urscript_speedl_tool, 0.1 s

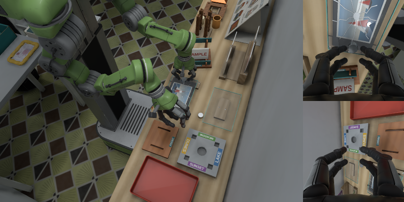R 17 795 367, 45 82 -35, -78 56 29, 32, tips 19 -24 147, 18 24 146, -18 24 147, -18 -24 146. L 60 934 678, 1 100 5, -98 0 22, 32, tips 19 24 147, 18 -24 147, -18 -24 147, -18 24 147. Base. Camera 986, -10 86 50, 99 11 0

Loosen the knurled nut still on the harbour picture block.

speedl(in_tool([0.000, 0.000, 0.000, 0.00, 0.00, 0.00]), a=5) # right
rq_move(191) # right
set_thumb([0.000, 0.000, 0.000]) # right
set_index([0.000, 0.000, 0.000]) # right
set_middle([0.000, 0.000, 0.000]) # right
set_ring([0.000, 0.000, 0.000]) # right
speedl(in_tool([0.005, -0.043, -0.001, 0.11, 0.00, 2.30]), a=5) # left
rq_move(190) # left
set_thumb([0.000, 0.000, 0.000]) # left
set_index([0.000, 0.000, 0.000]) # left
set_middle([0.000, 0.000, 0.000]) # left
set_ring([0.000, 0.000, 0.000]) # left
set_base([0.000, 0.000, 0.00])
